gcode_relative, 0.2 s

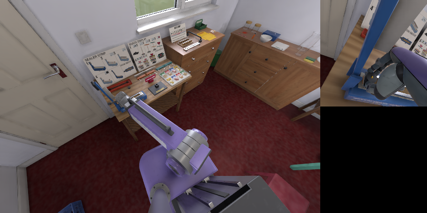R 634 217 88, 5 12 -99, 100 -5 4, 20, tips 14 29 122, 24 62 123, 6 65 122, -8 29 70, -17 30 61. Base. Camera 19 142 831, 49 -23 -84, -43 -90 0

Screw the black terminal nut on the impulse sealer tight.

G91 G1 X0.0 Y0.0 Z0.0 A-0.1 B-0.1 C-16.0 S5.2
M100 (thumb) -1.2 -5.2 2.1
M100 (index) 0.7 3.2 1.0
M100 (middle) 0.5 2.7 1.7
M100 (ring) 0.1 -0.3 -1.0
